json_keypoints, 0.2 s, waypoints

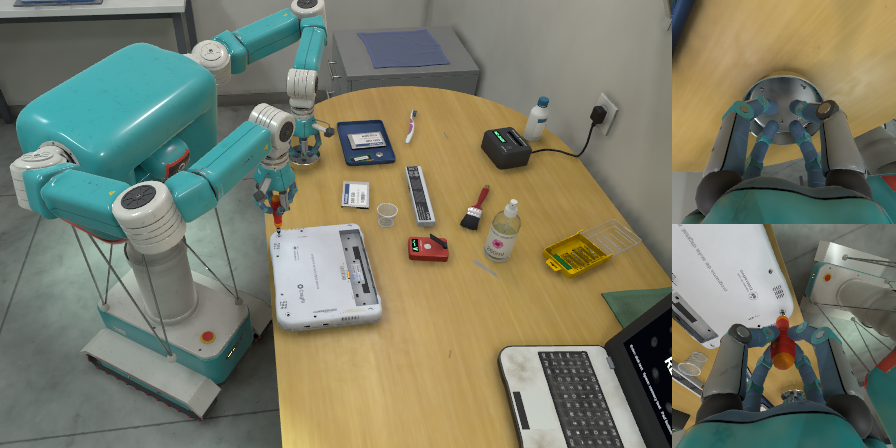R 439 -23 875, -2 2 -100, -84 54 3, 17, tips 0 -15 121, 14 0 122, 0 14 122, -16 0 122. L 332 292 775, 0 0 -100, 58 -82 0, 22, tips 0 18 123, 18 0 123, 0 -18 123, -18 0 123. Base. Camera 921 -764 1674, -30 65 -69, 90 44 3
{"right": {"points": [441.1, -25.0, 995.4, 454.2, -32.4, 874.9, 423.4, -12.7, 875.9], "thumb": [0.0, -15.5, 121.5], "index": [13.9, 0.0, 122.0], "middle": [0.0, 14.5, 122.1], "ring": [-16.2, 0.0, 121.9]}, "left": {"points": [332.6, 292.3, 895.2, 344.2, 275.2, 775.2, 320.2, 309.4, 775.2], "thumb": [0.0, 17.6, 123.4], "index": [17.7, 0.0, 123.0], "middle": [0.0, -17.6, 123.1], "ring": [-17.6, 0.0, 122.9]}, "base": [0.0, 0.0, 0.000]}

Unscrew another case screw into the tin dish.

{"right": {"points": [443.6, -24.6, 991.9, 451.2, -24.1, 871.7, 429.3, -23.0, 872.3], "thumb": [0.0, 13.7, 99.1], "index": [-24.9, 7.0, 86.1], "middle": [4.0, -25.5, 84.6], "ring": [22.8, 8.0, 86.9]}, "left": {"points": [332.8, 292.3, 895.1, 344.5, 275.2, 775.1, 320.4, 309.5, 775.1], "thumb": [0.0, 18.1, 123.3], "index": [17.9, 0.0, 123.0], "middle": [0.0, -17.7, 123.0], "ring": [-17.7, 0.0, 122.9]}}
